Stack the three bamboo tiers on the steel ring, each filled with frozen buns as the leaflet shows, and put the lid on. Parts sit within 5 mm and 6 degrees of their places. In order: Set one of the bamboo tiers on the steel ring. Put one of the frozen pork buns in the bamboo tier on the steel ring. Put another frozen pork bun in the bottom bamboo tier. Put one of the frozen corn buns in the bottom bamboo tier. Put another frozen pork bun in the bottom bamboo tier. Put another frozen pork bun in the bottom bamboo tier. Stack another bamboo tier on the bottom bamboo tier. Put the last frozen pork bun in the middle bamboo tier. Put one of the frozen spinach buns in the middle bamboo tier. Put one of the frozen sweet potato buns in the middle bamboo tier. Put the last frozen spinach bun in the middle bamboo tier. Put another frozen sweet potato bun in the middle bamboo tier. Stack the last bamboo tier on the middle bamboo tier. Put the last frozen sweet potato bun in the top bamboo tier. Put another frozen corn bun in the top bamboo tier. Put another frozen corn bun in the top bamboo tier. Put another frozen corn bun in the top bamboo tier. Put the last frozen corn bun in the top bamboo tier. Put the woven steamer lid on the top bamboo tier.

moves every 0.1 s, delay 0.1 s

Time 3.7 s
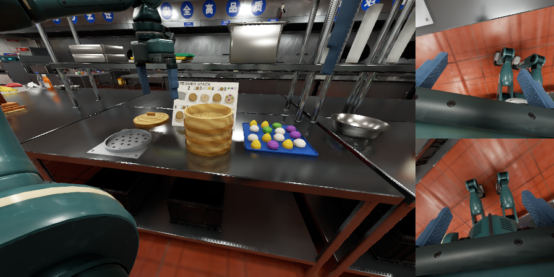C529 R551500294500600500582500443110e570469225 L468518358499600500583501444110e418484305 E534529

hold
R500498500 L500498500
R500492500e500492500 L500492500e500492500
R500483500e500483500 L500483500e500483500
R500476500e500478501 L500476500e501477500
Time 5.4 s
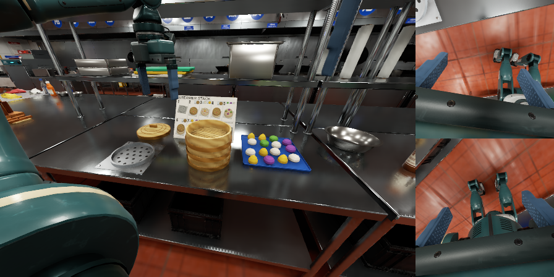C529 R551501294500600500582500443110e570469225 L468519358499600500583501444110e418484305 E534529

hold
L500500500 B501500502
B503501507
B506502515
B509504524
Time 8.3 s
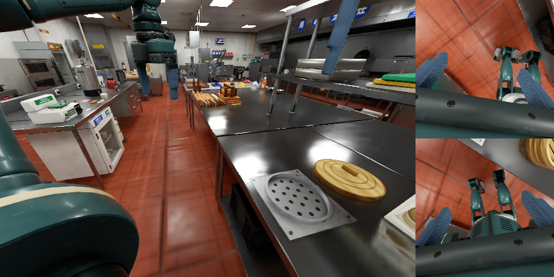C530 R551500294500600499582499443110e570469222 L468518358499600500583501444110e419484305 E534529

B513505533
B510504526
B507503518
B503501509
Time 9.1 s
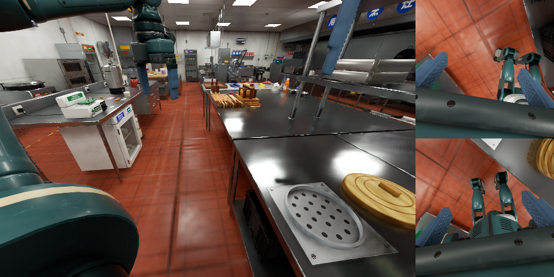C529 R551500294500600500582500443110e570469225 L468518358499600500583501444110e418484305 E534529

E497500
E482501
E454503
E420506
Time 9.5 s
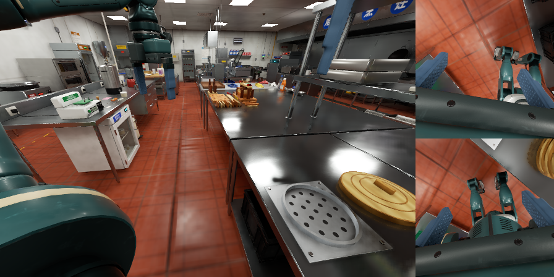C529 R550500295500600500583500445110e570469226 L466518357499600500583501445110e417484303 E534529

E388508
E364510
E351511
E351511
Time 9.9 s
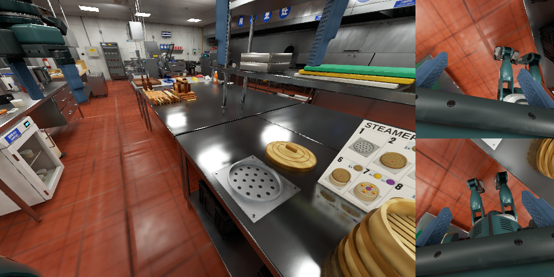C531 R515500311500600500599500489110e565468259 L411518327499600500599501490110e393484257 E506531

E363510
E388508
E422506
hold
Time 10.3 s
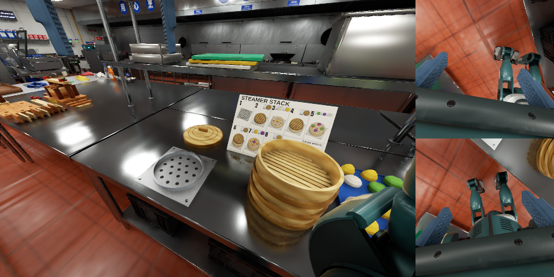C534 R471499307500600500590500544110e540467289 L374517265499600499590501544110e395483196 E474534

hold
hold
hold
hold
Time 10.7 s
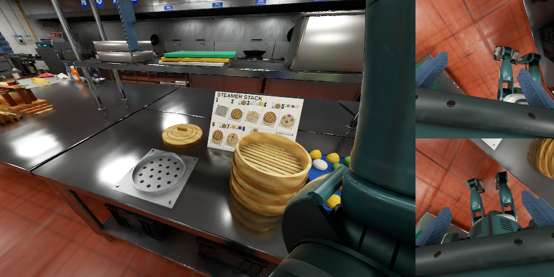C534 R463499303500600500585500553110e534467293 L371517252499600499585501553110e400483185 E468534

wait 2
R507507503500500500460e510502509
R516516507500500500460e520504517
R525525512500500500460e531508526
R531530514500499500460e536511528
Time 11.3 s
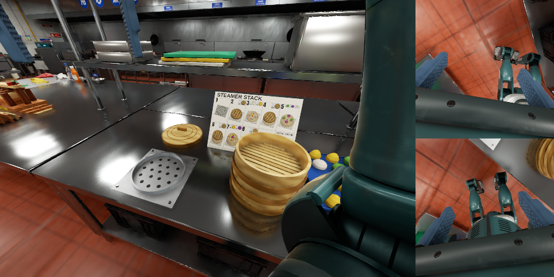C534 R466502304501600500585499553096e538468296 L371517252499600500585501553110e400483185 E468534

R535534515500499500460e540513526
R537536516500500500460e541519528
R538536516500500500461
R538535517
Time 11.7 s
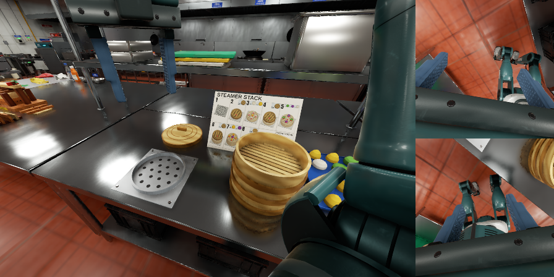C534 R478514309500600500584500554064e554474308 L371517252499600499585501553110e400483185 E468534

R538535517499499499500e538526520
R539536517e538532521
R539537517500499500500
R539536517
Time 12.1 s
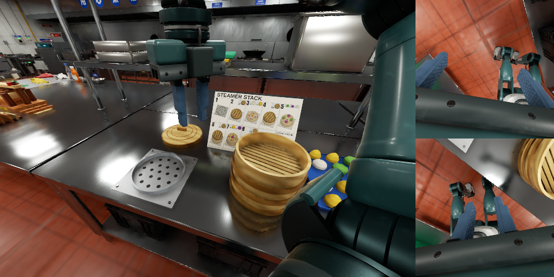C534 R496531317500600500584500554030e571485317 L371517252499600500585501553110e400483185 E468534

R539535517
R539535517
R539535517500499499500
R538534516
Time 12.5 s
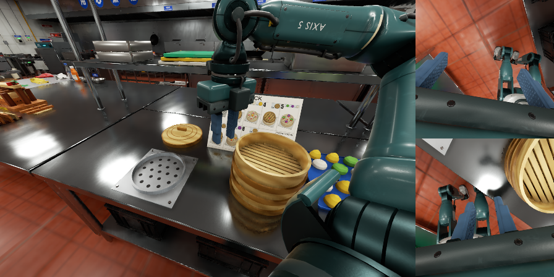C534 R513546324499600500584500555030e587500320 L371517252499600499585501553110e400483185 E468534

R535531515
R530526513
R522520509
R515514506
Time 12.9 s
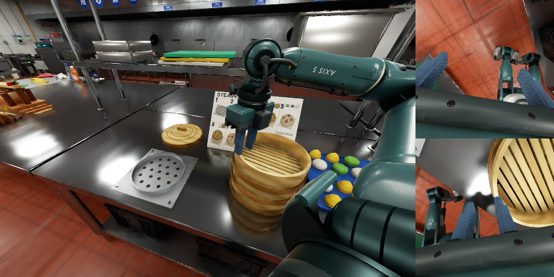C534 R527559330500600500583500556030e600517318 L371517252499600499585501553110e400483185 E468534

R507507503
R502502501500499500500
hold
R500499500500500500500
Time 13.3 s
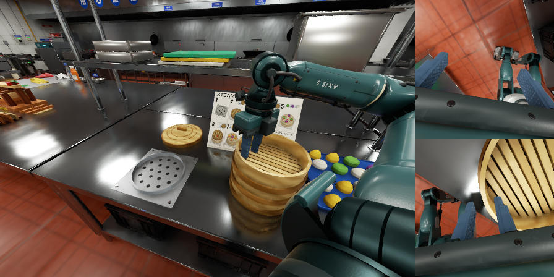C534 R531563332500600500583500556030e603523317 L371517252499600499585501553110e400483185 E468534

R500501500
R499511499
R499523498
R500531499
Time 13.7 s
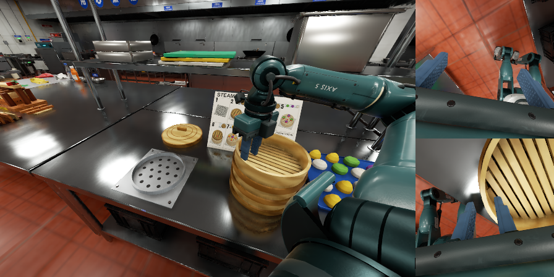C534 R531564332500600500583500556030e603523317 L371517252499600499585501553110e400483185 E468534

R500532499
R500526499
R500518499500500500470
R500510500
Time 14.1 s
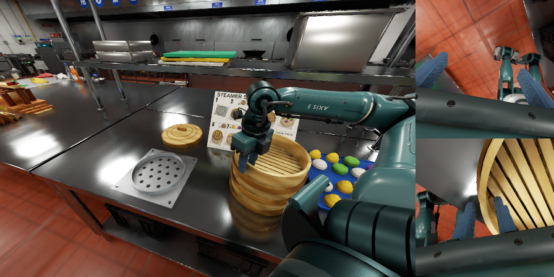C534 R531577331500600500583500556029e604528317 L371517252499600499585501553110e400483185 E468534

hold
hold
R499500500
hold
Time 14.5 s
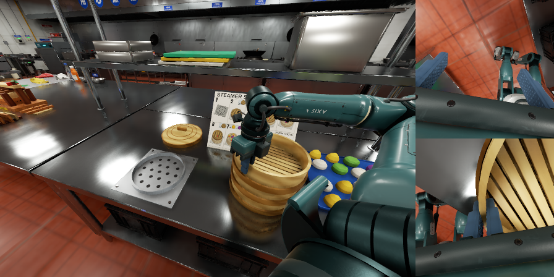C534 R531579331500600500583500556007e604529317 L371517252499600499585501553110e400483185 E468534

hold
R499489500
R495479501
R478478503501499500500
R460486505501497499500
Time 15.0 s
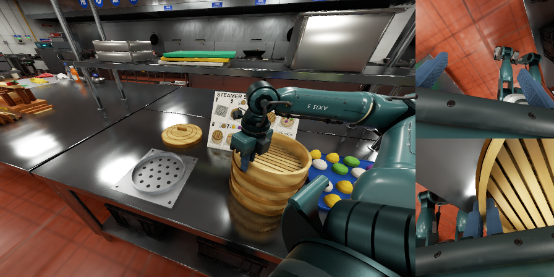C534 R530575331499600499583501556007e604527317 L371517252499600499585501553110e400483185 E468534

R448493506501496499500
R443497507501496499500
R442499506501496499500
R442499507501496500500
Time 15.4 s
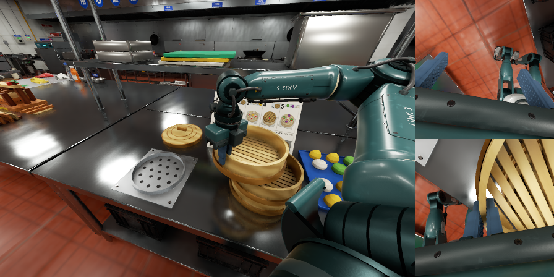C534 R514572333500600499581501559007e586512328 L371517252499600499585501553110e400483185 E468534

R441499507501495500500e440482514
R441500507501495500500
R441502507502495500500
R442506507502495500500
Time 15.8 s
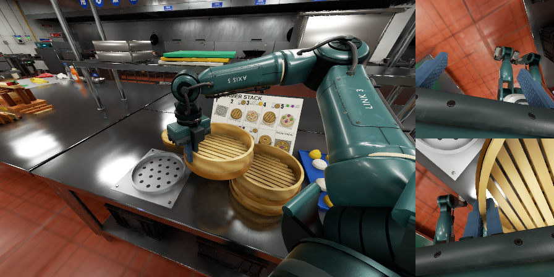C534 R489572336500600499576501565007e561505335 L371517252499600499585501553110e400482185 E468534

R443510507501495500500
R444515507501496500500e442508499
R446520508502496500500
R448525507502496499500
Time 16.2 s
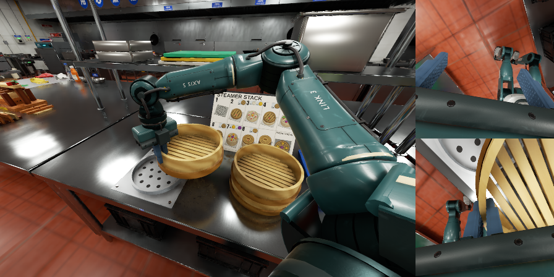C534 R462576339499600499571501570007e537508336 L371517252499600499585501553110e400483185 E468534

R451529507501496499500
R453532507501496500500
R458532507502497500500
R465529505502497500500
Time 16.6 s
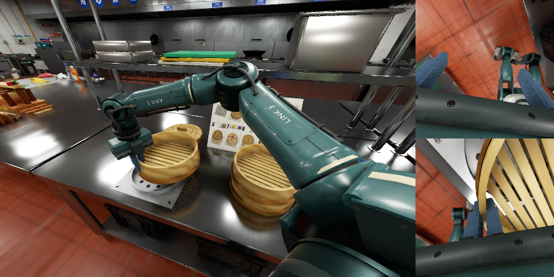C534 R442588341500600498567501575007e515518333 L371517252499600499585501553110e400483185 E468534

R475523504
R484515504502498500500
R492507503
hold
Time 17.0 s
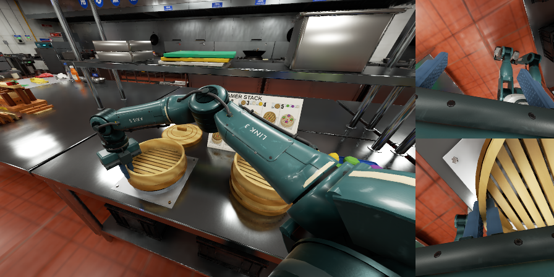C534 R431598343499600499564501577007e503528329 L371517252499600499585501553110e400483185 E468534

hold
hold
hold
R502506502501500498500
R503512504502500497500
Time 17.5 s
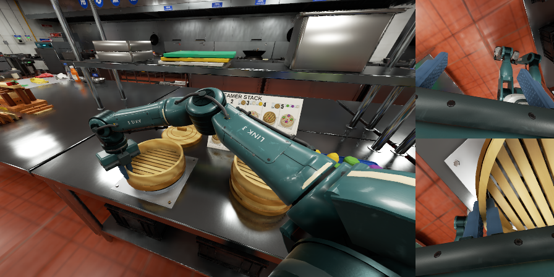C534 R429599343499600500564501577007e502528328 L371517252499600499585501553110e400483185 E468534

R502513503
R500509501
R500507500501500499500
R500506501
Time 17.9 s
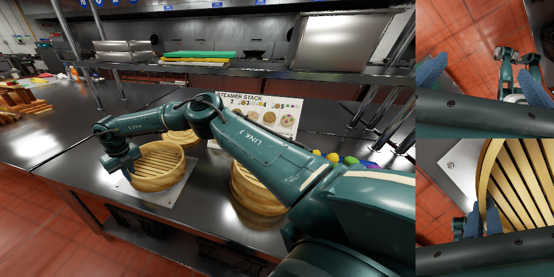C534 R430604344501600500564499577007e501531328 L371517252499600499585501553110e400483185 E468534

hold
hold
hold
R501502501500500500519
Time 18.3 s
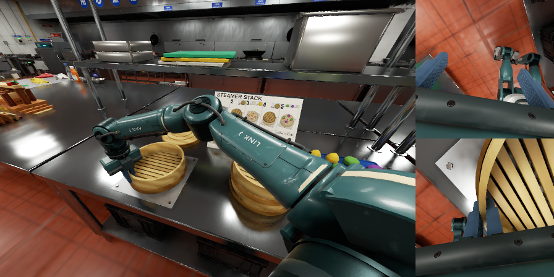C534 R430605344501600500564499577007e500532328 L371517252499600499585501553110e400483185 E468534

hold
R500501499
hold
hold
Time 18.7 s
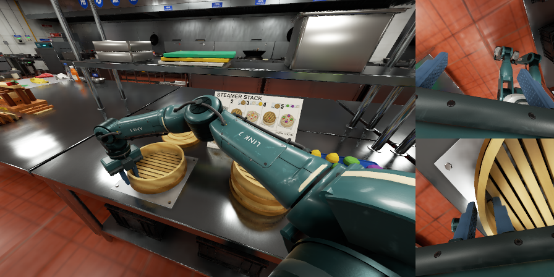C534 R430606344501600500564499577026e501532328 L371517252499600499585501553110e400483185 E468534

hold
R500488500
R502476500500500500540
R510466501501502500540e512474505
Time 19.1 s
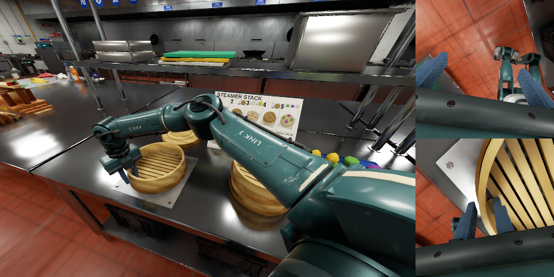C534 R430602344501600500564499577026e501531328 L371517252499600499585501553110e400483185 E468534

R521465501501504500540e523470510
R536472503501508501532e539471517
R550483504500512501500e551473519
R557490505501513501500
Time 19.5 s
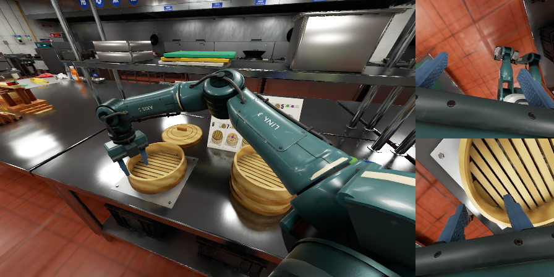C534 R441590345500600502570498572062e511520332 L371517252499600499585501553110e400483185 E468534

R559491504501513501500
R558491503501513501500
R558491504501513500500
R558492505501512500500
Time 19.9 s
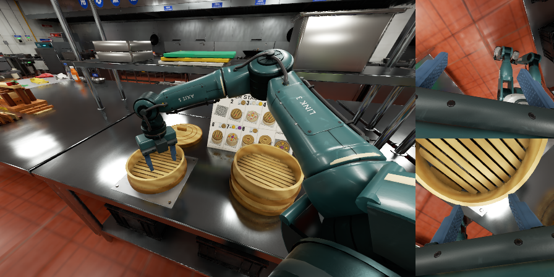C534 R465586346499600504582499557072e535511337 L371517252499600499585501553110e400483185 E468534

R559494504500511501500e558492496
R558495504500510501500e558497493
R558496504501511500500e558504491
R559497505502513499500e559516490
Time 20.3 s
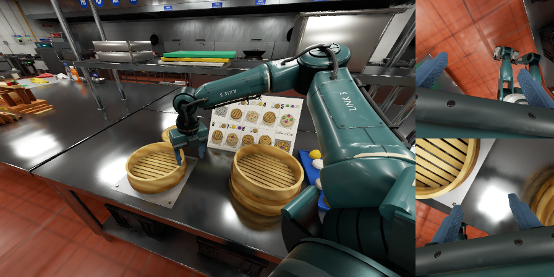C534 R489583348498600506590500543072e560508336 L371517252499600499585501553110e400483185 E468534

R559498505502516499500e558521486
R559499505502516499500e556528483
R559499505502515499500
R560500506502514499500
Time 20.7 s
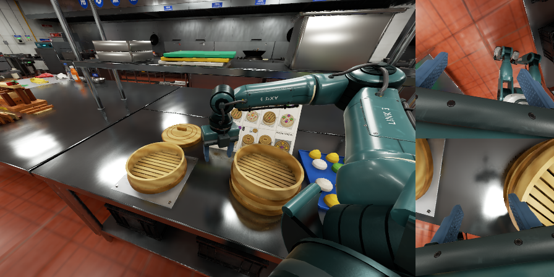C534 R513582350499600509597498523072e584517330 L371517252499600499585501553110e400483185 E468534

R561501506502514499500
R560501505502513499500
R559501505502513499500
R560501505502513499500
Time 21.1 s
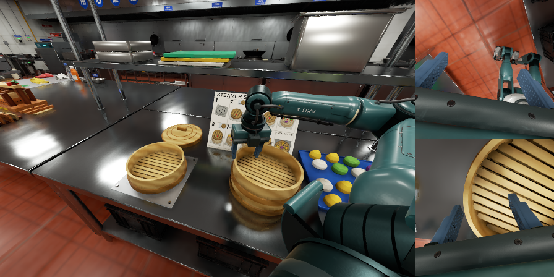C534 R538582352501599513600498504072e604531317 L371517252499600499585501553110e400483185 E468534

R560501505501513499500
R560501505501513499500
R561501505502513499500
R561501505502513499500e512520466
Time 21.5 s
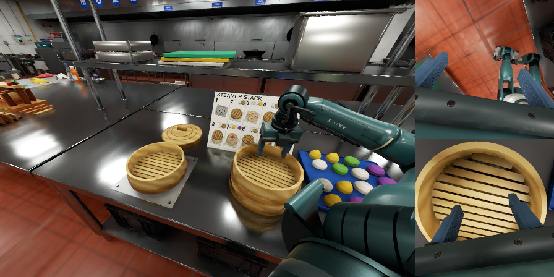C534 R562582353504599514599498486072e615546301 L371517252499600499585501553110e400483185 E468534

R561501505502513499500e511509467
R560500505502513498500e511498469
R561500505502513498500e510493470
R562500505502513499500e507495475
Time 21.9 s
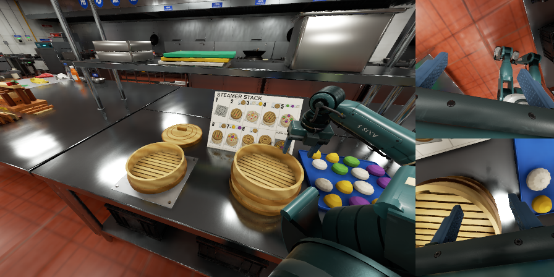C534 R587582355508598516595498468072e620552287 L371517252499600499585501553110e400482185 E468534

R560501505502514499500e504500481
R558503505503516499500e502503486
R557505505503518499500e501504489
R557509504502516499500e501502492
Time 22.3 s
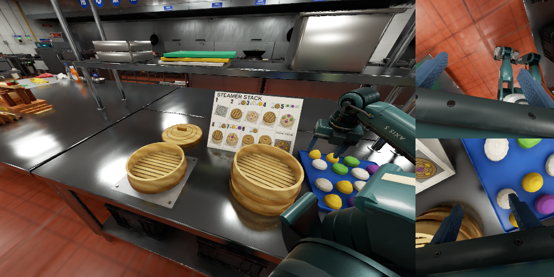C534 R612583357512598518586499448072e622551278 L371517252499600499585501553110e400483185 E468534

R557511505502513499500e501500494
R557514505502511498500e500501498
R557517504502510498500e500500501
R555521504501510498500e499500505
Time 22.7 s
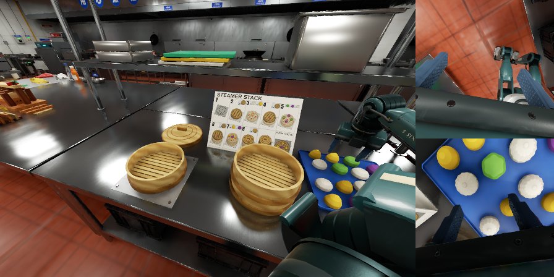C534 R635588359516597518574500433072e623552276 L371517252499600499585501553110e400483185 E468534

R554522504501511498500e499498510
R550523504502512498500e498500511
R542521503502510498500
R532516503501508498500
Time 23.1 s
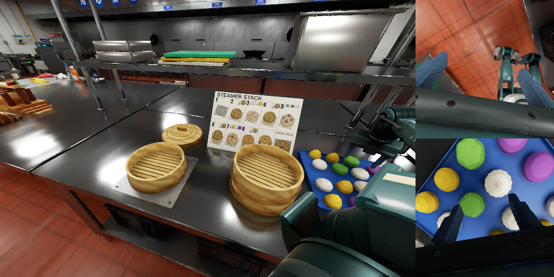C534 R655596360520597516564500424072e622552279 L371517252499600499585501553110e400483185 E468534

R521511503501505499500
R510505502501503499500
hold
hold
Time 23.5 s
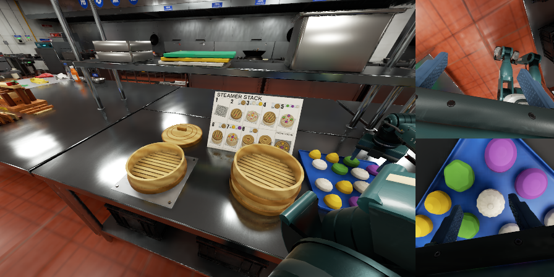C534 R665601360523596516558500418072e622551283 L371517252499600499585501553110e400483185 E468534

hold
R500505498498500503500
R499509496496500506500
R498513495495500507500
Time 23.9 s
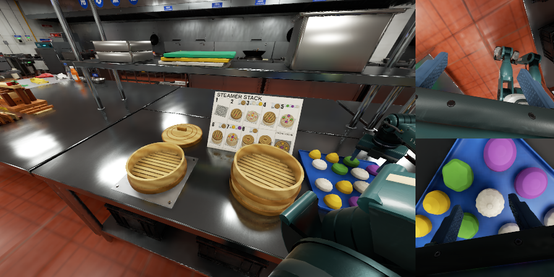C534 R665602360520597514557500418072e621551284 L371517252499600499585501553110e400483185 E468534

R497517494495500508500
R499520495
R500520498499500502500e498506505
R500516500
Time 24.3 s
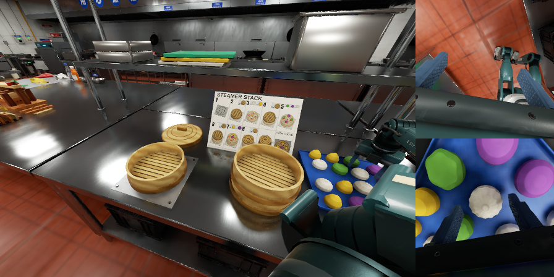C534 R664608358512599509557500418072e620550288 L371517252499600499585501553110e400483185 E468534

R500511500500500500460
R500506500500500500460
R500503500500500500460
R500501500500500500460
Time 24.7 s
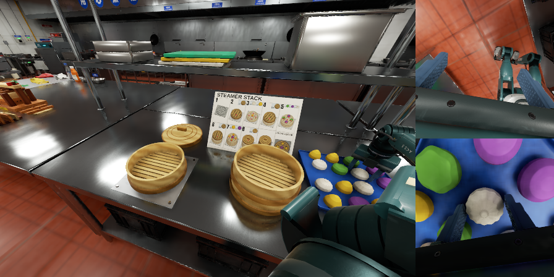C534 R664614358512599509557500418056e620552288 L371517252499600499585501553110e400483185 E468534

R500501500500500500490
R500501500500500500490
R500501500500500500490
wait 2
R500489500
R498477500
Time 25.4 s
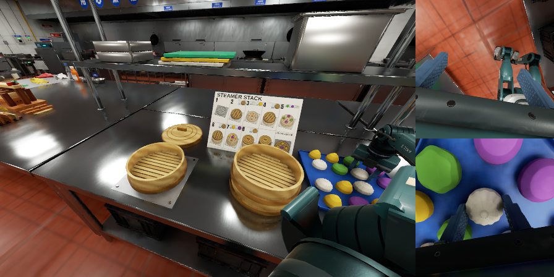C534 R664614358512599509557500418053e620552289 L371517252499600499585501553110e400483185 E468534

R489466503500499500500
R477464506500497500500e503497495
R461470510499496500500e502499495
R450481513499495500500e501500497
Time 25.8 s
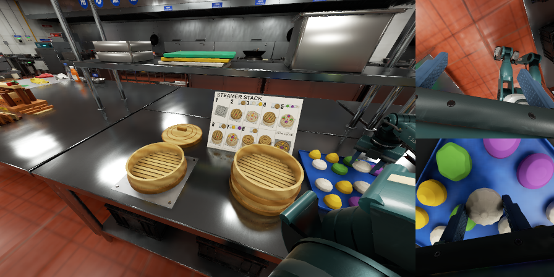C534 R659602359512599509559500419053e621550286 L371517252499600499585501553110e400483185 E468534

R445486514500495500500
R445487514500495501500
R444487514500495501500e498498508
R443488515499495501500e496498514
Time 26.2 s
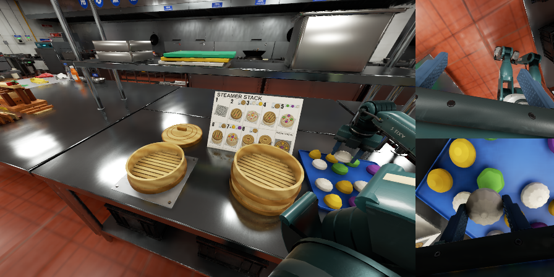C534 R641595364512599510564500423053e621549285 L371517252499600499585501553110e400483185 E468534

R443487515500495501500e495496518
R445487515500495501500e494493520
R444487514500494500500
R444487514500494500500
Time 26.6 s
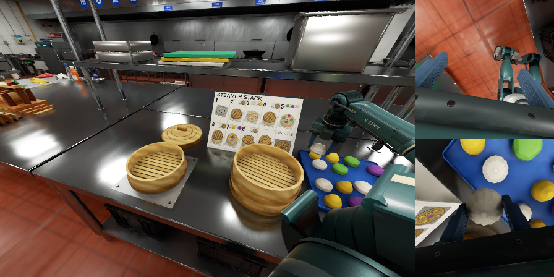C534 R614589371510599510570500428053e619548292 L371517252499600499585501553110e400483185 E468534

R444487514500495500500
R444487514500495501500
R444488514500495501500
R444490513500495501500
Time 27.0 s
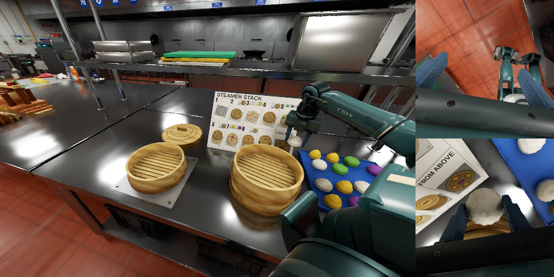C534 R591584377510599511575500434053e615542303 L371517252499600499585501553110e400483185 E468534

R442492511500495500500
R442494509500494500500
R442496507500494500500
R442498506500495500500e472485528
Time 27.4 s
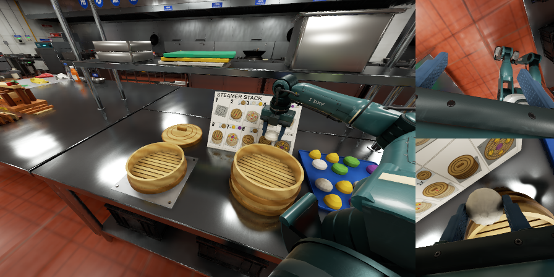C534 R567580382509599511580500440053e607536315 L371517252499600499585501553110e400483185 E468534

R442500505500495500500e470483526
R441502503500495501500
R441504501500495501500
R442506500501495501500
